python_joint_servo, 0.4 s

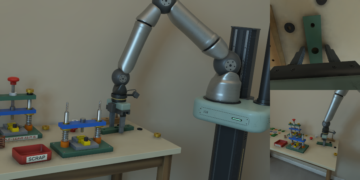R joints 51 46 5 114 -12 20 -22, 353 -330 814, 0 0 -100, 24 97 0, 58. Torso joints 578. Base. Camera 1640 654 1304, -80 -56 -19, -59 80 9
arm.servo_j([0.890, 0.809, 0.094, 1.998, -0.205, 0.345, -0.385])
arm.gripper.move(0.058)
torso.move(0.578)
base.move(0.000, 0.000, 0.000)

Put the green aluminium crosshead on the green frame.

arm.servo_j([0.902, 0.808, 0.103, 2.001, -0.203, 0.339, -0.392])
arm.gripper.move(0.027)
